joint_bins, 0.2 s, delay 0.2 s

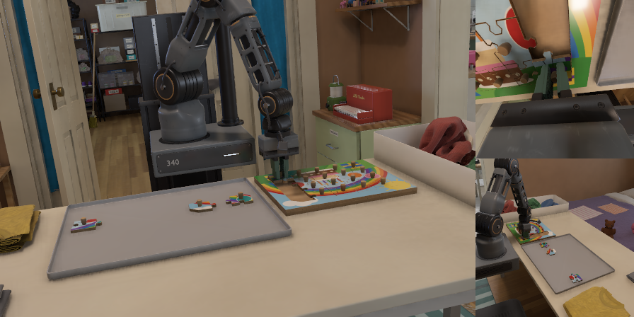R joints -41 30 128 -2 22 40, 339 227 36, 0 0 -100, 4 -100 0, 11. Torso joints 485. Base. Camera 1554 -85 424, -95 16 -26, 19 98 -9

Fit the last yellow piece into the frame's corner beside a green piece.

128 129 128 128 127 128 0 128 128 128 128
